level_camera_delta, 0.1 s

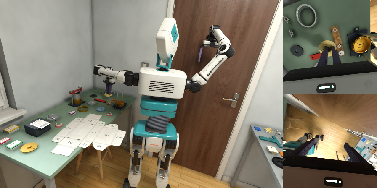R 587 207 1384, 0 100 0, 100 0 -9, 128. L -297 675 1609, -1 100 0, 88 1 -48, 17. Base. Camera 1566, 3 38 93, 100 -9 0

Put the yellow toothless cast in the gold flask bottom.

R500501500 L532502463499492499497 B500500500
